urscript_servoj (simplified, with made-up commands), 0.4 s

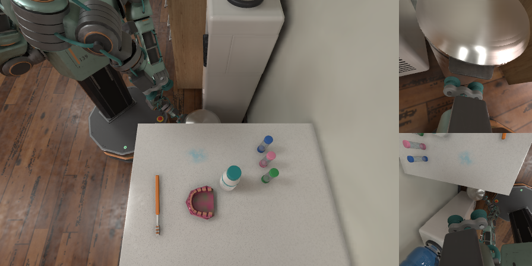R joints 158 -17 -4 79 -52 -47 80, 578 -23 1134, 26 30 -92, -38 -84 -38, 40. L joints 33 -11 1 52 52 60 54, 310 238 311, 75 23 -62, 29 -96 0, 40. Torso joints 546. Camera 869 -188 1559, -29 32 -90, 71 70 2
right: servoj([2.7599, -0.2957, -0.0722, 1.3807, -0.9160, -0.8132, 1.3974])
right: rq_move(0)
left: servoj([0.5727, -0.1926, 0.0146, 0.9019, 0.9116, 1.0459, 0.9490])
left: rq_move(0)
set_torso([0.546])

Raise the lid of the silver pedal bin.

right: servoj([2.7134, -0.2565, -0.0659, 1.4461, -0.7361, -0.6095, 1.3765])
left: servoj([0.7051, -0.1753, 0.0695, 1.1042, 1.0088, 1.1051, 1.0378])
set_torso([0.545])
